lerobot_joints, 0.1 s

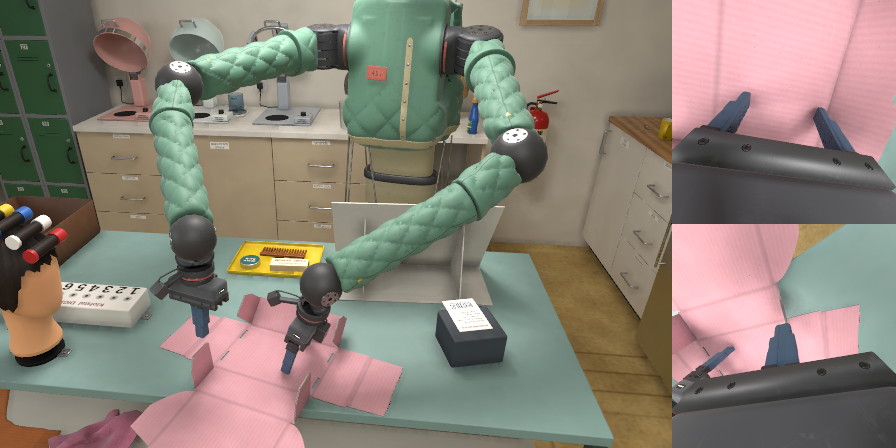R joints 87 27 -113 66 94 -63 45, 983 -207 995, 8 0 -100, -10 -100 0, 0. L joints 76 17 -105 67 98 -54 -49, 888 -40 897, -3 -31 -95, -100 9 0, 89. Torso joints 895. Base. Camera 1653 297 1638, -85 -27 -45, -30 95 0
{"right_j1.pos": 87.3, "right_j2.pos": 26.9, "right_j3.pos": -113.4, "right_j4.pos": 65.8, "right_j5.pos": 94.3, "right_j6.pos": -62.5, "right_j7.pos": 45.1, "right_grip.pos": 0, "left_j1.pos": 75.6, "left_j2.pos": 17.3, "left_j3.pos": -105.2, "left_j4.pos": 67.4, "left_j5.pos": 98.4, "left_j6.pos": -53.9, "left_j7.pos": -49.3, "left_grip.pos": 81, "t1.pos": 894.7, "forward.pos": 0.0, "left.pos": 0.0, "turn_left.pos": 0.0}

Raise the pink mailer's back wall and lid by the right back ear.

{"right_j1.pos": 85.8, "right_j2.pos": 23.3, "right_j3.pos": -112.1, "right_j4.pos": 56.5, "right_j5.pos": 96.2, "right_j6.pos": -63.0, "right_j7.pos": 39.4, "right_grip.pos": 0, "left_j1.pos": 75.3, "left_j2.pos": 17.2, "left_j3.pos": -105.4, "left_j4.pos": 67.2, "left_j5.pos": 98.2, "left_j6.pos": -53.6, "left_j7.pos": -49.6, "left_grip.pos": 81, "t1.pos": 892.2, "forward.pos": 0.0, "left.pos": 0.0, "turn_left.pos": 0.0}
